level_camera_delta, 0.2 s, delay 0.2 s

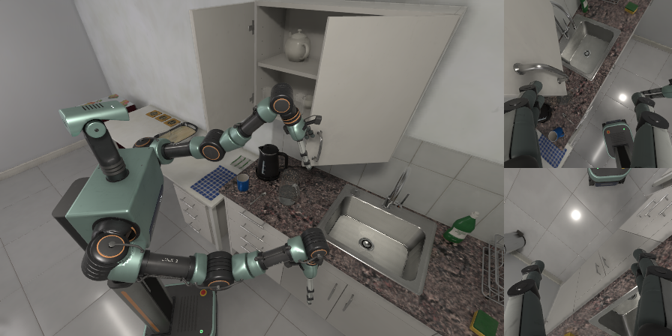R 187 848 375, 0 100 0, -11 0 99, 126, tips 0 -75 146, 12 74 147, -12 74 147. L 204 479 668, 50 86 10, -17 21 -96, 126, tips 0 75 145, 12 -74 147, -12 -74 147. Camera 2010, 0 65 76, 100 0 0

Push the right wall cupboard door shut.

R500500500500500500500 L531471529515511487500
